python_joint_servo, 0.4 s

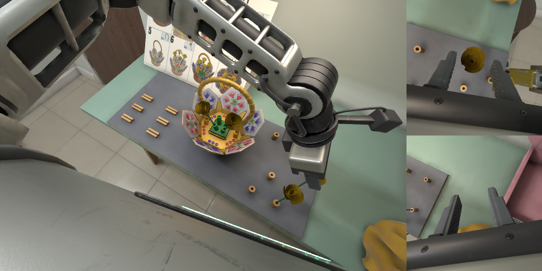R joints 82 109 -78 121 -78 57 -14, 369 -415 257, 52 24 -82, 42 -91 0, 40. L joints 95 3 -109 107 -94 40 6, 291 -157 150, -8 -52 -85, -99 15 0, 51. Torso joints 429. Base. Head 19 60. Camera 103 22 505, 47 16 -87, 32 -95 0
right.servo_j([1.426, 1.894, -1.370, 2.115, -1.358, 1.004, -0.244])
right.gripper.move(0.040)
left.servo_j([1.658, 0.059, -1.897, 1.863, -1.639, 0.690, 0.108])
left.gripper.move(0.051)
torso.move(0.429)
base.move(0.000, 0.000, 0.000)
head.move(0.329, 1.051)

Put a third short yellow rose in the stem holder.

left.servo_j([1.597, 0.006, -1.938, 1.802, -1.704, 0.659, 0.128])
head.move(0.330, 1.049)
